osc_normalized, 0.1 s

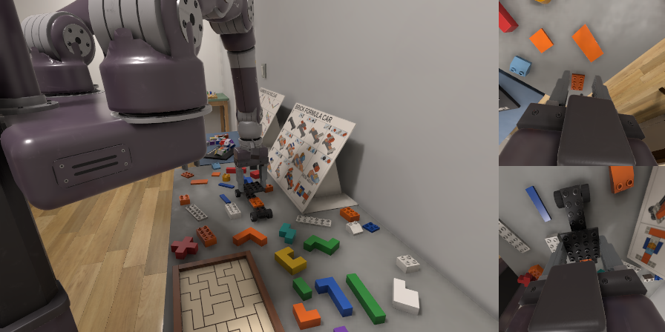R 441 9 74, -1 -1 -100, 88 -48 0, 63. L 447 340 60, -1 -1 -100, -100 4 1, 45. Base. Camera -133 -529 447, 67 64 -37, 68 -73 -3

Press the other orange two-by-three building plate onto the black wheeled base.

[0.003, 0.010, -0.012, 0.000, 0.000, 0.000, -0.12, 0.000, 0.048, -0.042, 0.000, -0.011, 0.014, 0.05, 0.000, 0.000, 0.000]
